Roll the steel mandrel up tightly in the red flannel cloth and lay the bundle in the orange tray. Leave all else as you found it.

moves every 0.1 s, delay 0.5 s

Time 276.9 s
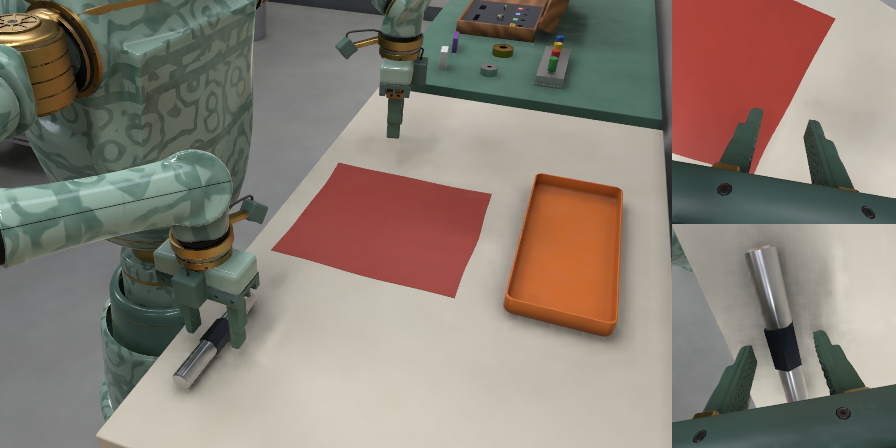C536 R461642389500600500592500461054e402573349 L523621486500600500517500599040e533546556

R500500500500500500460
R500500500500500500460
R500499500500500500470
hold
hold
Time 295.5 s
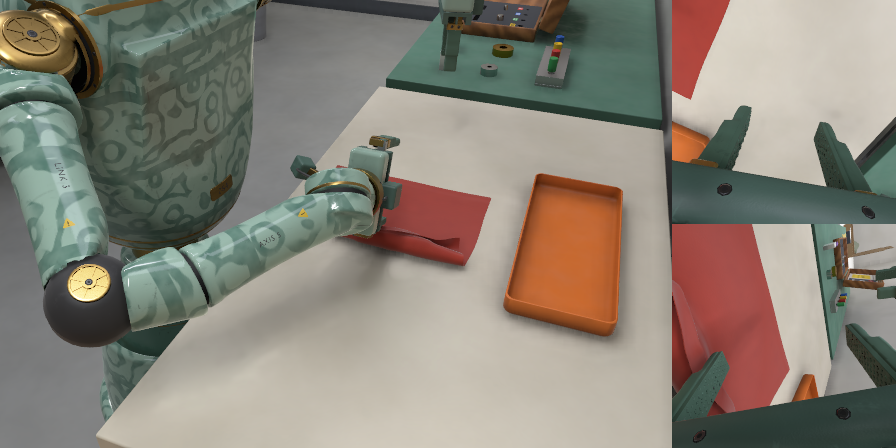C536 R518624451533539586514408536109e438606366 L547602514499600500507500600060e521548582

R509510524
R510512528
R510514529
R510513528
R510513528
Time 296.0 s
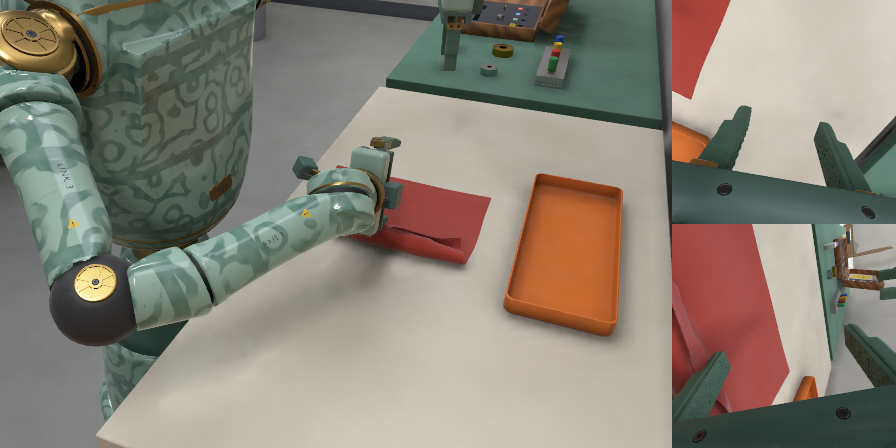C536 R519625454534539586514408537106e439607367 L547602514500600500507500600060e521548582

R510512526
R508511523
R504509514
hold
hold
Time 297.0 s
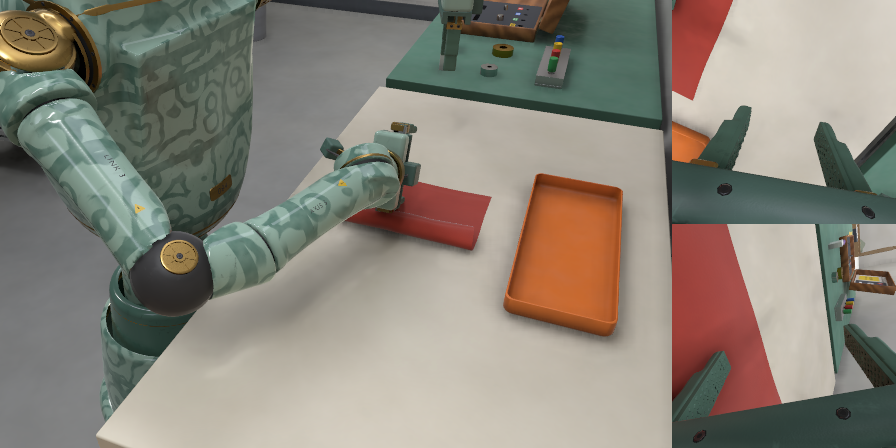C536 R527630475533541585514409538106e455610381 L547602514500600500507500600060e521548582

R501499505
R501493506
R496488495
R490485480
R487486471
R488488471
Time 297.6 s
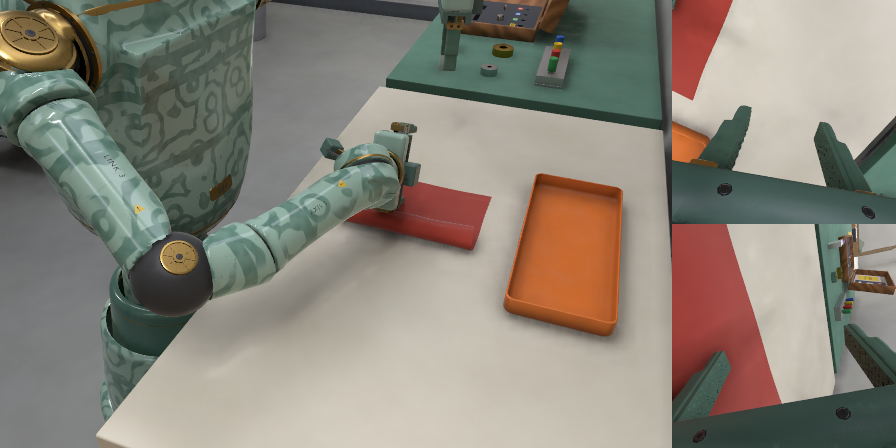C536 R527630475534540585514409538106e455610381 L547602514500600500507500600060e521548582

R491494478
R494499485
R496501492
hold
hold
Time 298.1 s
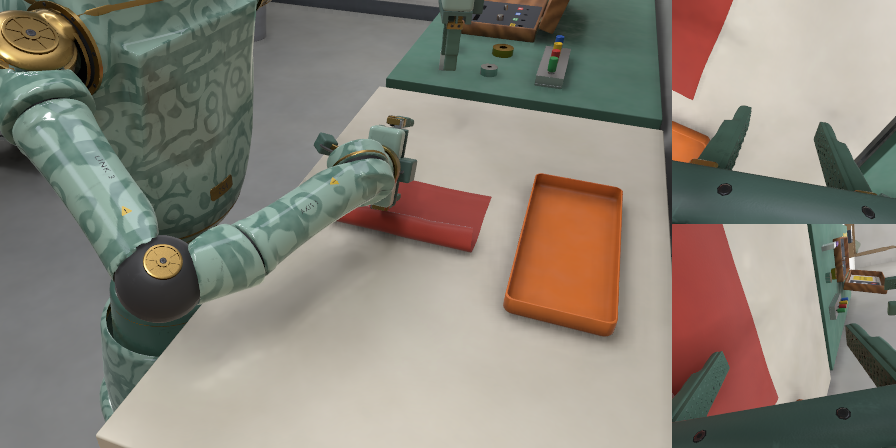C536 R524625469534539586514408537109e451608376 L547602514500600500507500600060e521548582

hold
R499502498
R498506496
R499509499
R502510506
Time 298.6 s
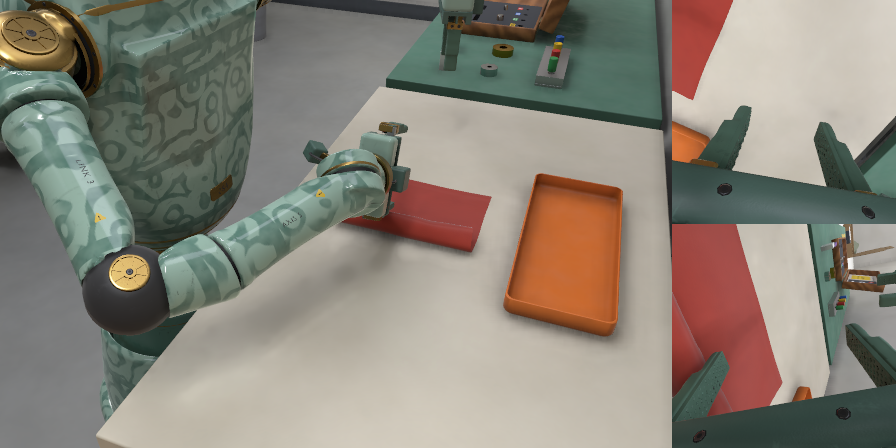C536 R521623462533539586514408536109e446607371 L547602514499600500507500600060e521548582

R505510515
R508511522
R510512527
R511514529
R511515529
R511514528
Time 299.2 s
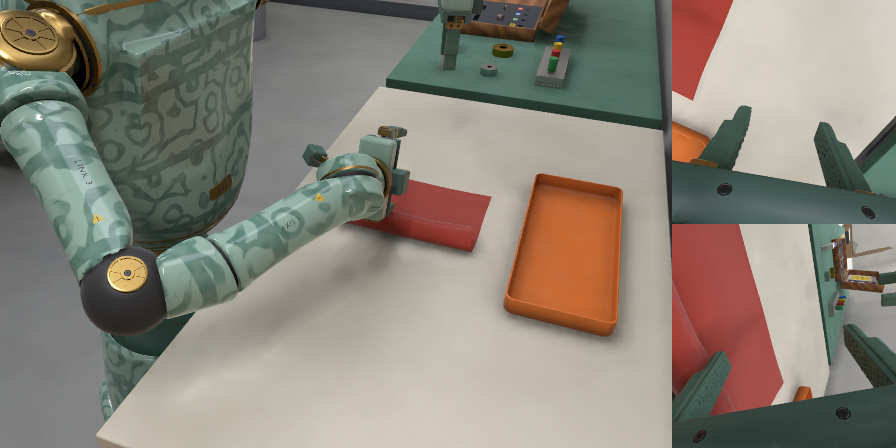C536 R522624462534539586513408536105e446608372 L547602514500600500507500600060e521548582

R510514528
R509512525
R506510518
hold
hold
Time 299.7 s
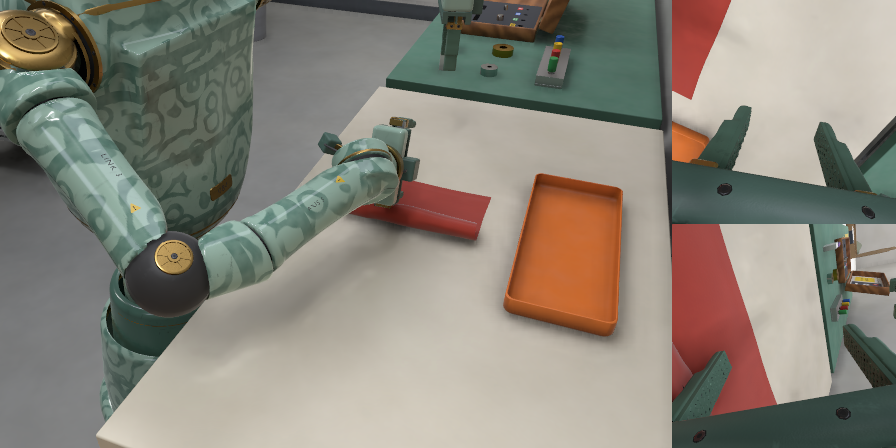C536 R527627475533540585514408537105e455609380 L547602514500600500507500600060e521548582

hold
R499505501
hold
R500500504
R501493506
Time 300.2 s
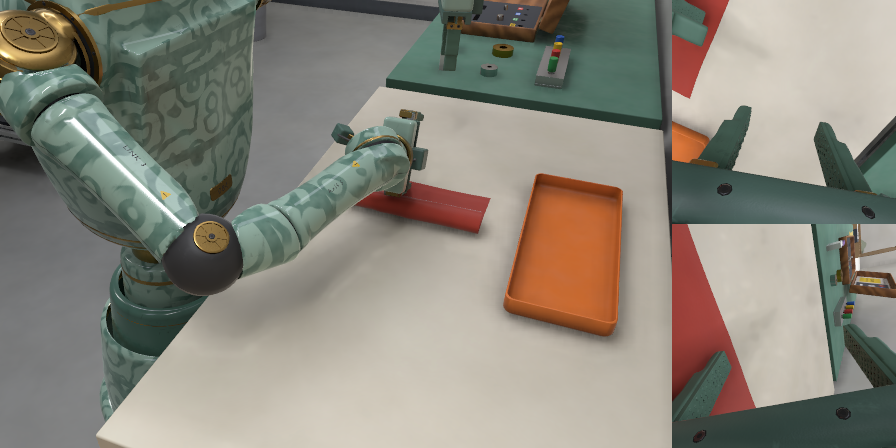C536 R531630486533541585515409539106e461610389 L547602514500600500507500600060e521548582

R497488496 L500500500
R492485481
R487485471
R487486470
R490492475
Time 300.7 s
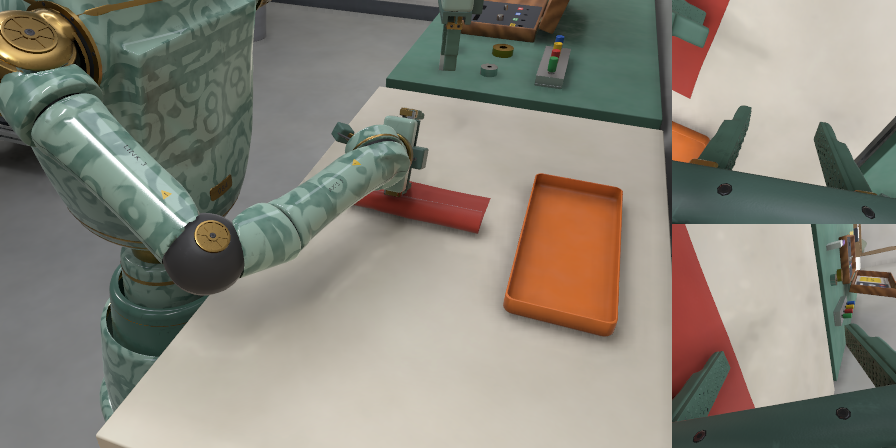C536 R531630486533541585515409539109e462610389 L547602514499600500507500600060e521548582

R493498482
R495500490
hold
hold
R500500500
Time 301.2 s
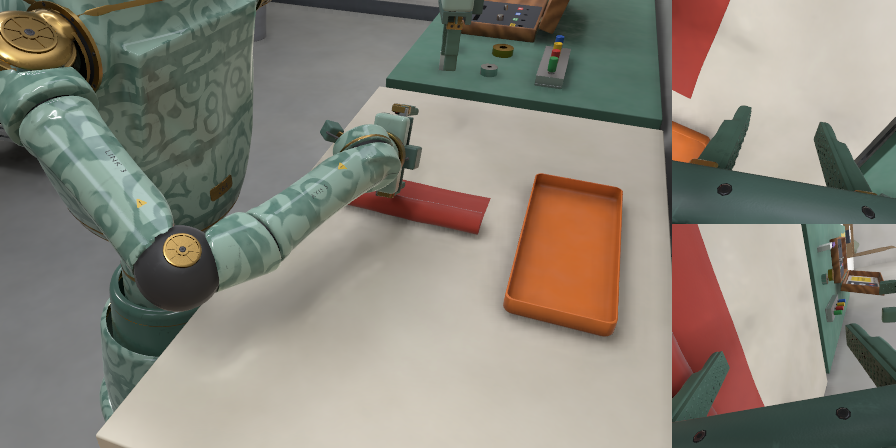C536 R527623475534539586514408536109e456607380 L547602514499600500507500600060e521548582

hold
hold
R499504500
R499508500
R501509504
R503510509
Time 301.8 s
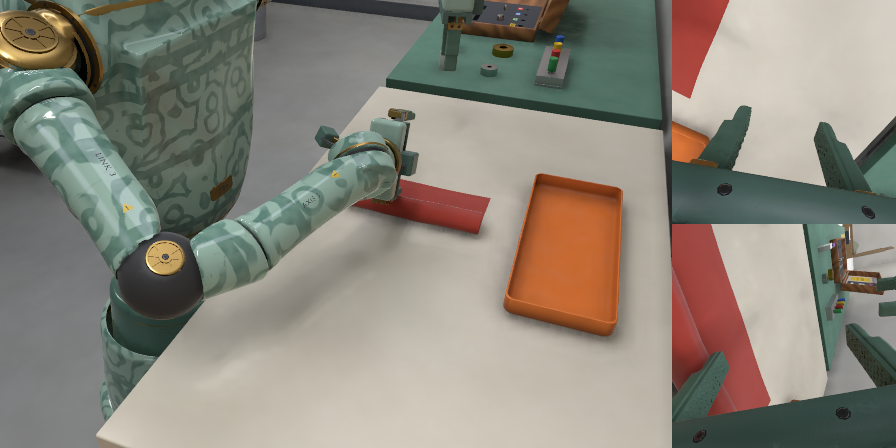C536 R525623471533539586514408536109e453607377 L547602514499600500507500600060e521548582

R507511517
R509511524
R510513528
R511516530
R511514528
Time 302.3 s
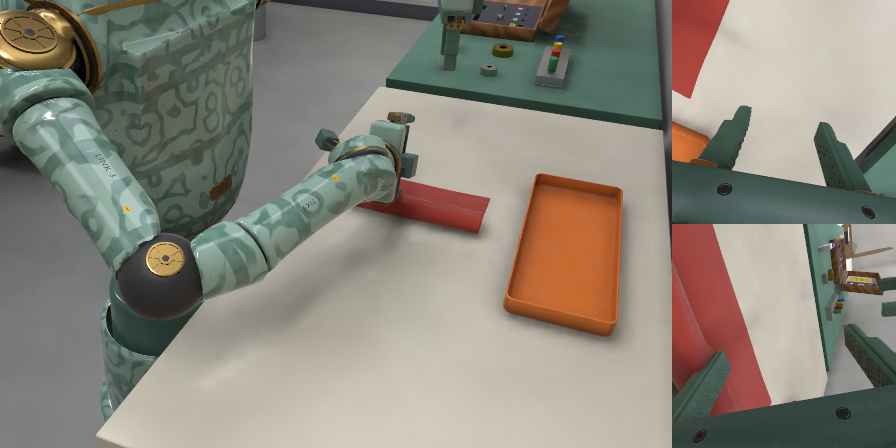C536 R526624472534538586514408536106e453608377 L547602514500600500507500600060e521548582

R511515528
R510513527
R508512523
R505511515
hold
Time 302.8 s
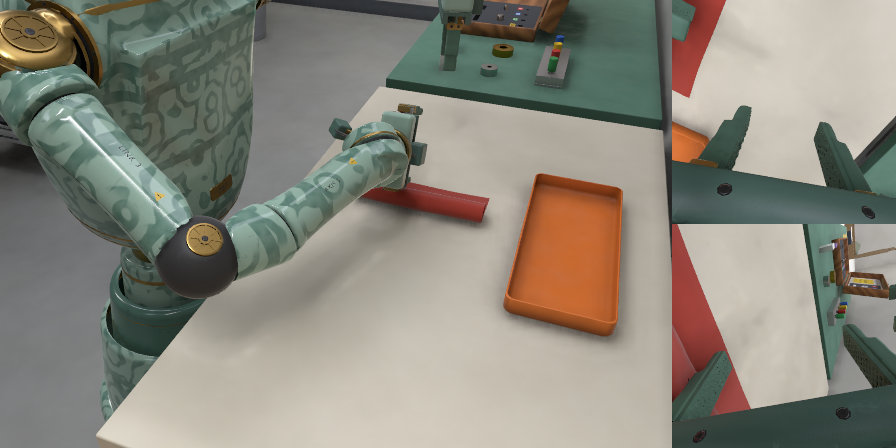C536 R531626485533540586514408537105e460609386 L547602514500600500507500600060e521548582

hold
hold
R500505499
R501499502
R501493503
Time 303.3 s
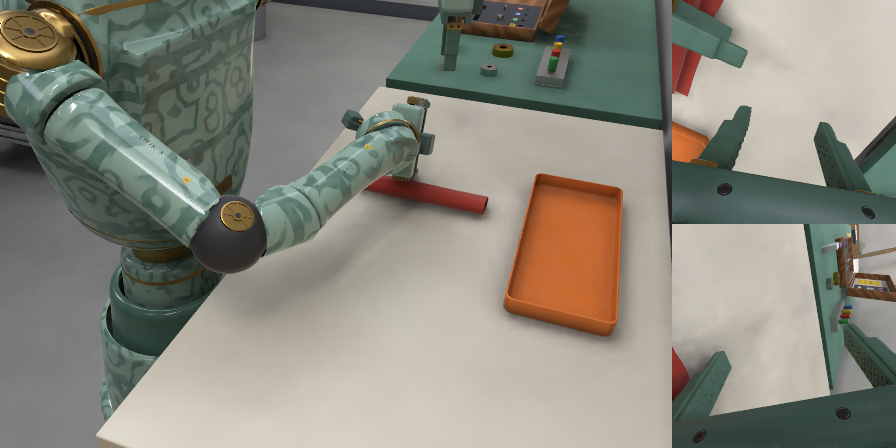C536 R535629497533541585515409538105e467609397 L547602514500600500507500600060e521548582

R497488492502500499500
R491484479
R488485470
R488488470
R490494476
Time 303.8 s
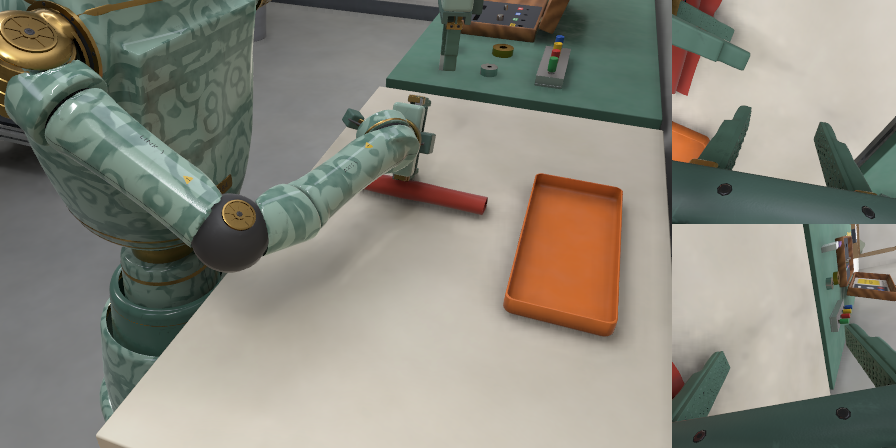C536 R535629497533541585515409538109e467609398 L547602514499600500507500600060e521548582

R493498483
R496500492
hold
hold
R500500500
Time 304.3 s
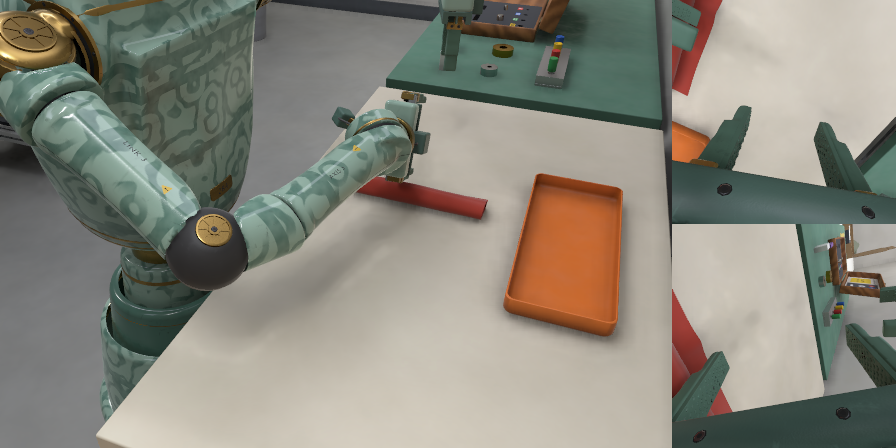C536 R531622485534539586514408537109e463607388 L547602514499600500507500600060e521548582

R499501499
R499504498
R499508498
R501509503
R503510509
R506510517
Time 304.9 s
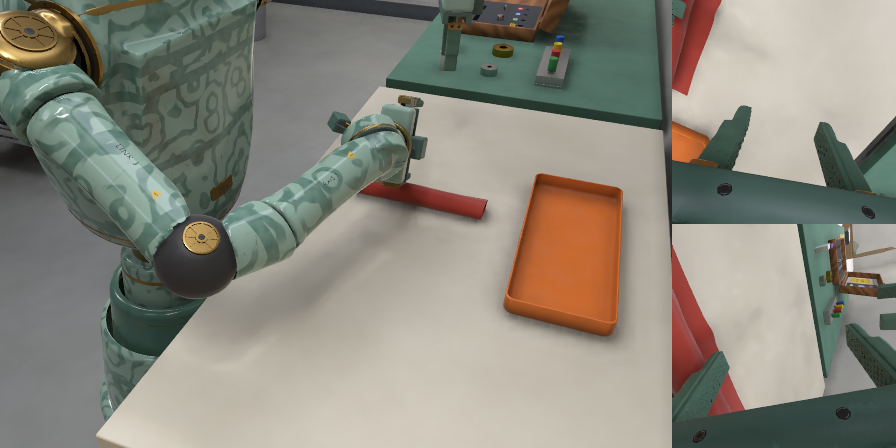C536 R530622482533539586514408537109e460607384 L547602514499600500507500600060e521548582

R508510522
R510512525
R511515527
R510514527
R509513526
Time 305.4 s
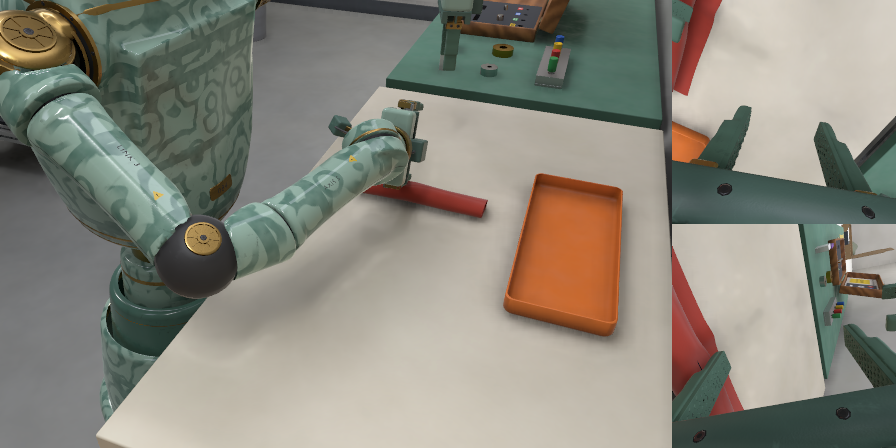C536 R530624484534538586513408536106e460608386 L547602514500600500507500600060e521548582

R509513524
R508511520
R504509512
hold
hold
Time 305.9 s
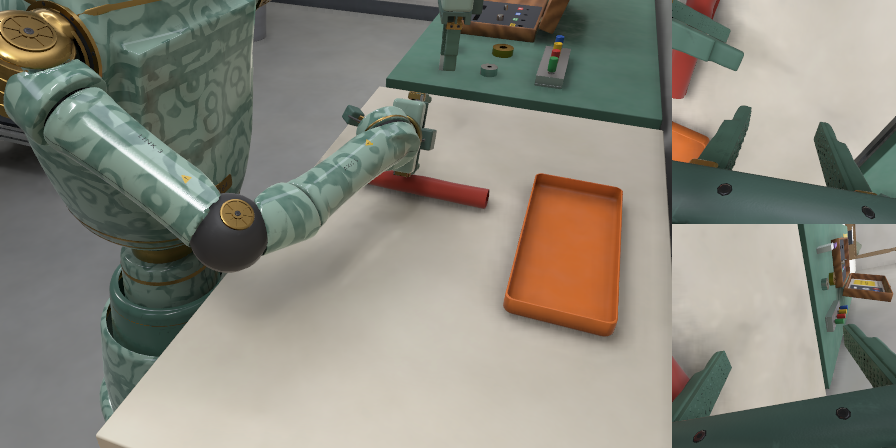C536 R536627497533540586514408537106e467608397 L547602514500600500507500600060e521548582

hold
hold
hold
hold
R501498503
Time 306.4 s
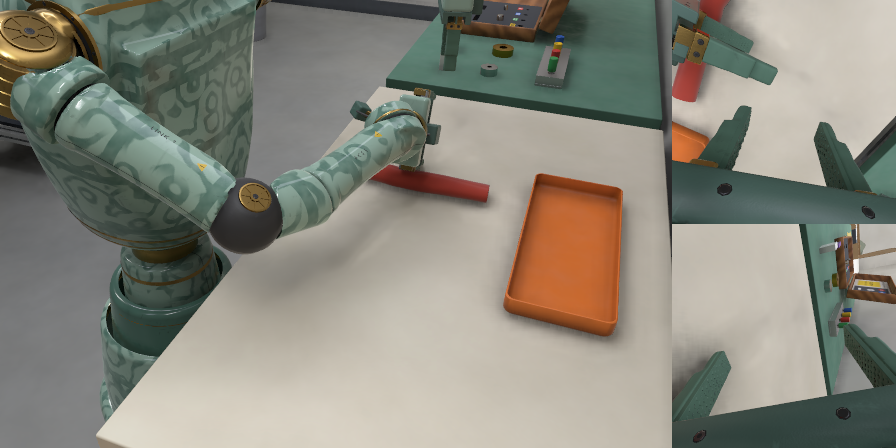C536 R538629505533541585515409538106e471608405 L547602514499600500507500600060e521548582

R501491503
R495485488501500499500
R487481469499500500494 L499500499
R482484455493500503500 L494505492500502500500
R481488448486500506492 L490512484500504500504
R480493445480500508500 L486520476500507500500
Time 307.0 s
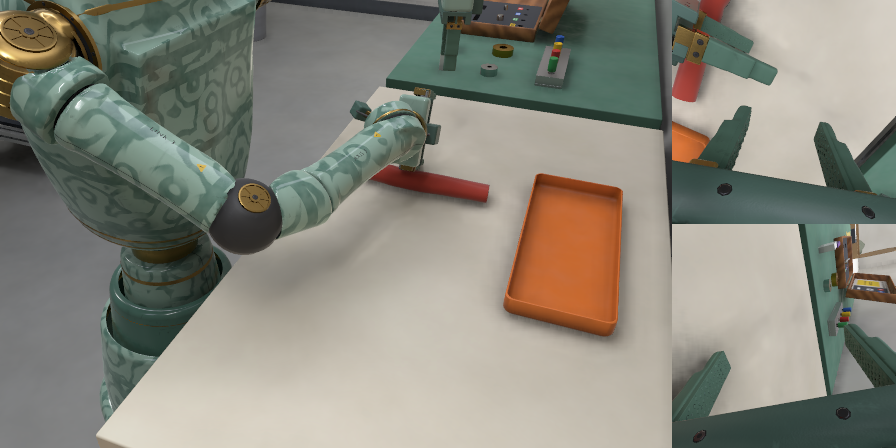C536 R539629505533541585515409538108e471608406 L547602514500600500507500600060e521548582

R479496443477499510492 L482525470500509500500
R479497442476499511500 L479528466500510500500
R479495441475499511492 L478529465499510499504
R479495441475500510500 L478530465499510499500
R479494441475500510492 L479530466499509500500
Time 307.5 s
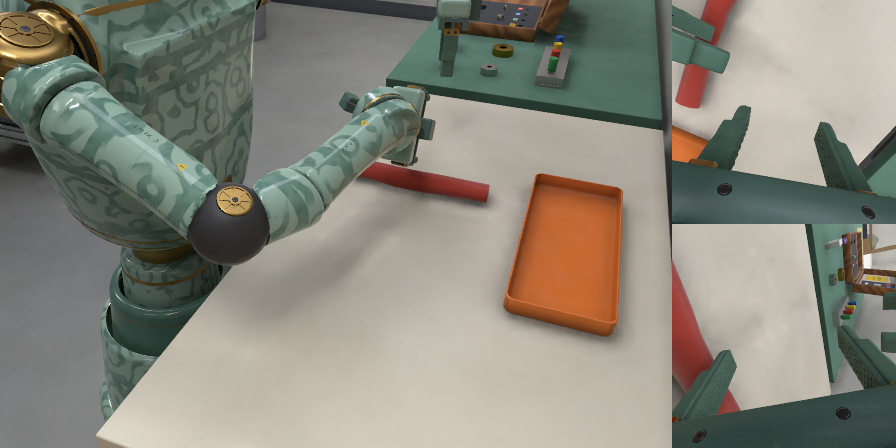C536 R533622489532550580518413547095e468599390 L545605511499600500510500599064e522548580

R479494441475499511500 L482530470499508500500
R479493440474499511492 L485530474499507500500
R479493441475500510500 L489527482
R479492445477500510497 L493522489
R483493457481500508500 L497512496
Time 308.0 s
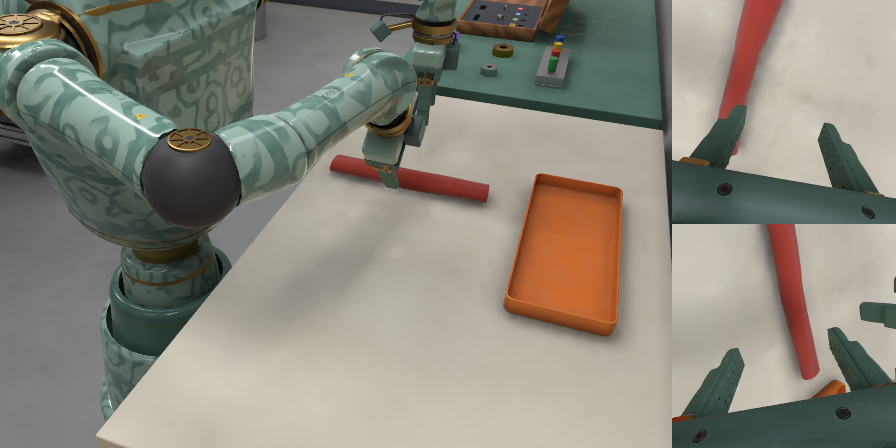C536 R522620459521583552530444577079e464574375 L535620493500600501527499596068e532549564

R489494470486500505500
R494497484492500503500 L500500500500501500500
L500500500
hold
hold
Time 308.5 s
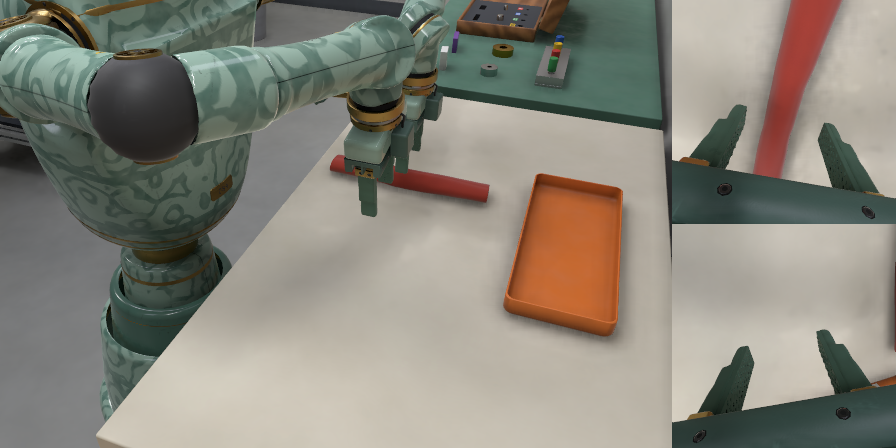C536 R512617429505599513536486592060e458554371 L528634481500600500536500593068e537555550

hold
hold
L500510501
L500520502500500500496
L500524502
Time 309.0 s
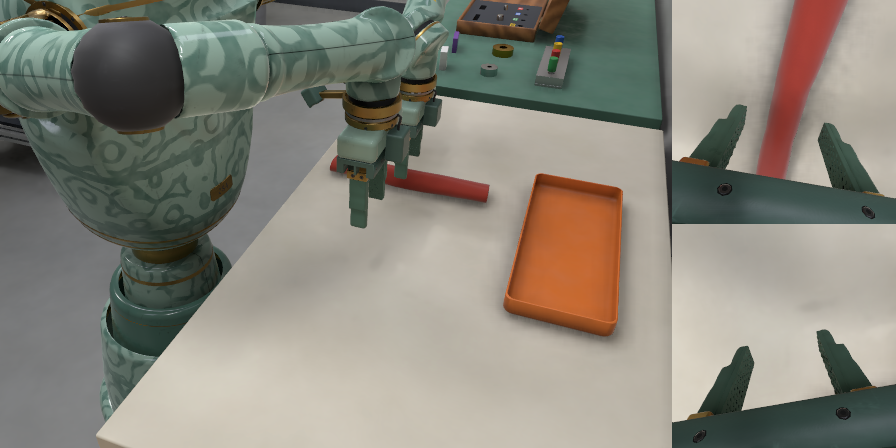C536 R509615420500600500536500593060e457549372 L528636481499600500537500593068e538556549

L500520501
L499512501
hold
hold
L500500500500500500460
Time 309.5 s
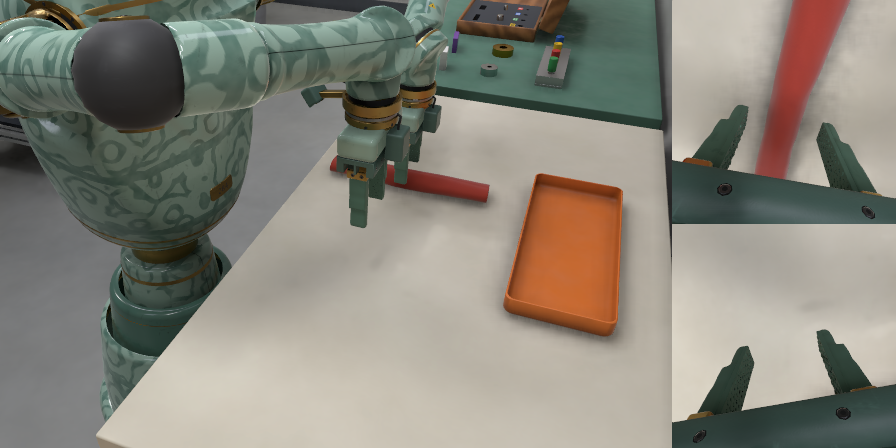C536 R509615421500600500536500593060e457549372 L529640481499600500537500593064e538559549

L500500500500500500460
L500499500500500500460
L500499500500500500490
L500499500500500500490
L499499501500500499490
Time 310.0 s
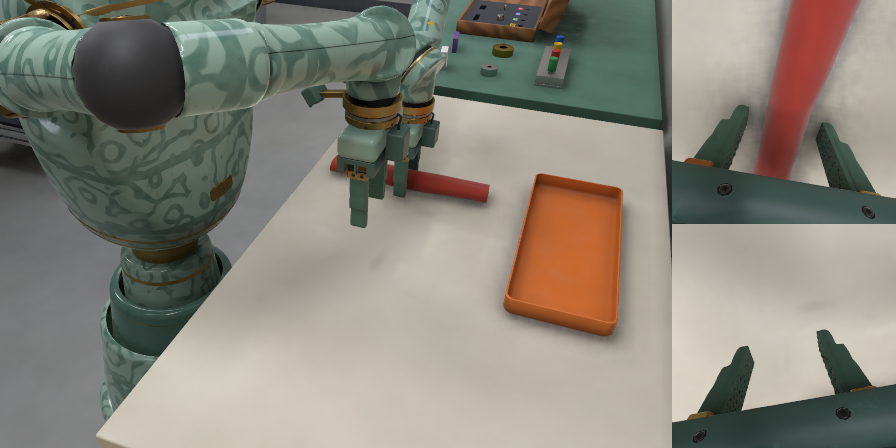C536 R509615421500600500536500593060e457549372 L528646482499600500537500593064e539562548

hold
L500499500500500500500
hold
hold
hold
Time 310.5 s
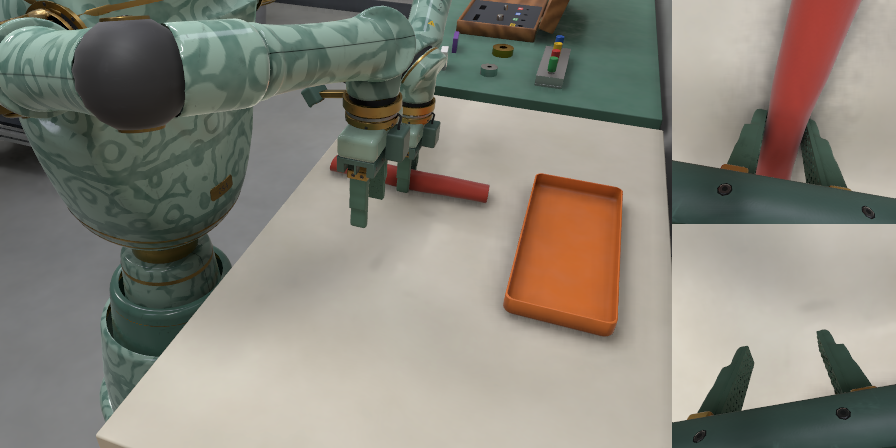C536 R509615421500600500536500593060e457549372 L529646482499600500537500593032e539562548

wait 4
L499487500
L500474500500499500500
L504463496499496500500
L508458492499492500500
L518467483499483499500
L527483476498475499500
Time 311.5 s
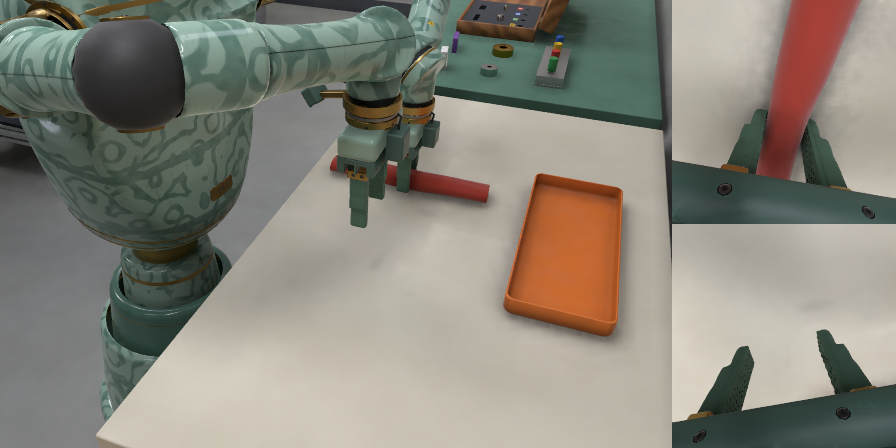C536 R509615421500600500536500593060e457549372 L529646482500600500537500593032e539562548

L531494471497471498500
L532496471497471498500
L531497472497471498500
L531497472497471497500
L532498472497471497500
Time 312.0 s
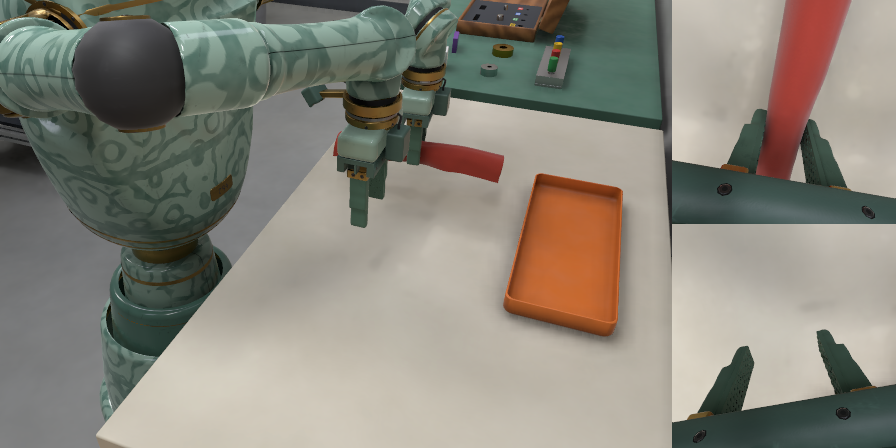C536 R509615421500600500536500593060e457549372 L533630478500600499524501597032e537553548

L532497472497471498500
L532497472497471498500
L531496472498471497500
L531496473498471497500
L531497473497471497500
